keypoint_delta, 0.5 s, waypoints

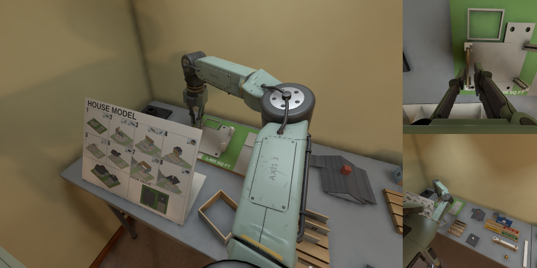R -22 460 597, 0 100 0, 91 0 -42, 18. Base. Camera 1318, 0 67 74, 100 0 0

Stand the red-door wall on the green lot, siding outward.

R605476366493501478508500519 B500500500
